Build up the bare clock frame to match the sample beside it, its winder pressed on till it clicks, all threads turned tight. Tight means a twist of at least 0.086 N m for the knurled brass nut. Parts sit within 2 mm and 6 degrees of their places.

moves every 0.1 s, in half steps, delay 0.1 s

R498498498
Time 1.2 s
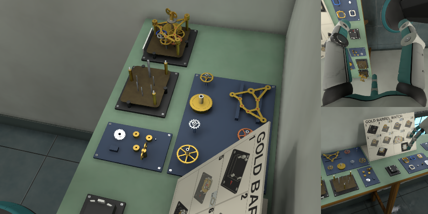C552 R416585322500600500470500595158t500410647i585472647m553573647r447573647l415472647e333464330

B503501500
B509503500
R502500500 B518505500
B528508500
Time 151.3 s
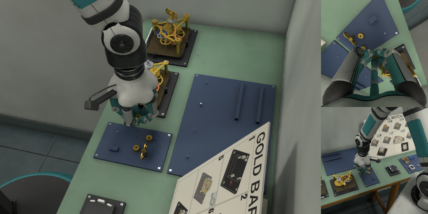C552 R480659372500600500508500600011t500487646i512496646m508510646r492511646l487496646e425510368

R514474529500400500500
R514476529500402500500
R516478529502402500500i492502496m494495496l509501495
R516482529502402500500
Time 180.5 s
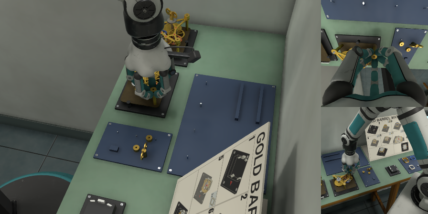C552 R487655386500600500409500459015t500484646i515495646m510512645r491512645l485495645e426512375

R498498498500448500500
R498498498500412500500r500499500l501500500
R498498498500398500500
R498498498500396500500l501501500
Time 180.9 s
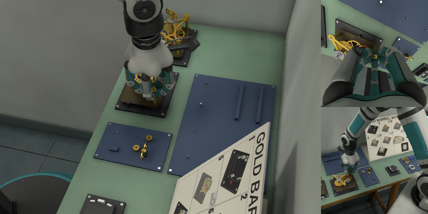C552 R487655386500600500444500417015t500484646i515495646m509512646r491512645l485495645e426512375

R498500500500396500500
R498500500500396500500
R500498498500396500500t500501500
R498498498500394500500m500499499
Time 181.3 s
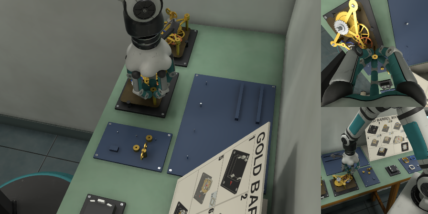C552 R487655386500600500519500402014t500485646i516495646m509512646r491512645l486496645e426512375

R498498498500394500500
R498498498500396500500
R498498498500396500500t500499500
R498498500500396500500m499498499
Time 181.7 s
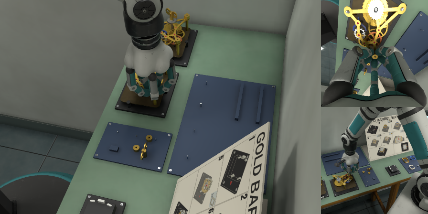C552 R487655386500600500584500445015t500485646i516495646m510512645r491512645l486496645e426512375

R498498500500396500500
R498498498500396500500
R498500498500396500500
R498500498500394500500m499497498r501500499
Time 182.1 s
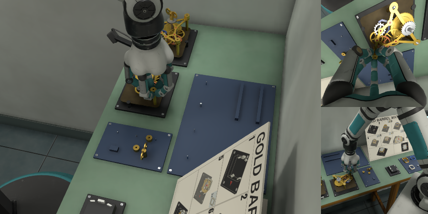C552 R487655386500600500598500520015t500484646i516495646m509513645r491512645l486496645e426512375

R498498500500394500500
R498498498500396500500r502500499
R498498498498396500500
R498498498498396500500l501500500
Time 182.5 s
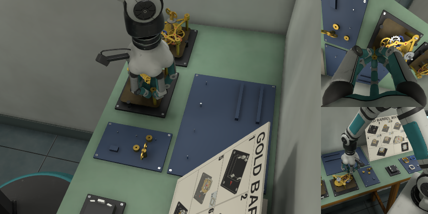C552 R487655386500600500554500584015t500484646i515495646m509512645r491512645l486496645e426512375

R498498500500396500500
R498498498500396500500r502499499
R498498498500394500500t500501501i499500501m502503502r499502501l498499501
R498498498500394500500t500502500m502504502r498502501l498500501
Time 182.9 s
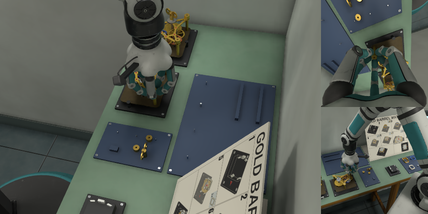C552 R487655387500600500478500598015t500484646i515495646m509511644r491513645l485494646e426512375

R498498498500402500500t500503499i495501498m498499500r501497499l504502498
R498498498500440500500t500508495i488504492m493491494r507490494l513505493
R498498498500480500500t500512493i483506489m489485490r511485490l519506489
Rt500509495i488504493m493490494r508489493l514505492
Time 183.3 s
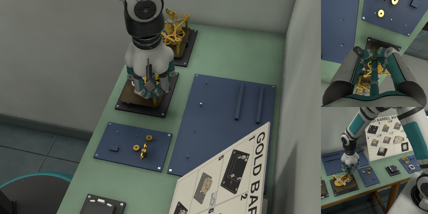C552 R487656386500600500437500577010t500487645i511496644m508510644r492511645l487495645e426512375

Rt500507497i491503495m494494496r506491495l512505494
R498498500500508500500t500506497i492502496m495495496l510506494
R498498500500544500500i492502495
R498500500500582500500l511506493
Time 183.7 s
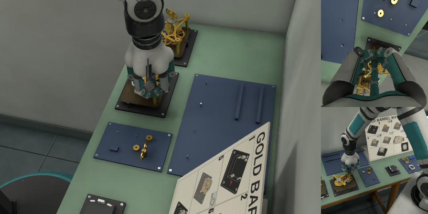C552 R487655386500600500448500585010t500487645i511496645m508510644r492511645l487495646e426512375

R498500498500600500500t500507496i490504494m493493495r507489493l513505492
R498500498500604500500t500509494i488505492m491490492r508487491l516506490
R498500498500606500500t500510494i487505491r508486490
R498500498500606500500
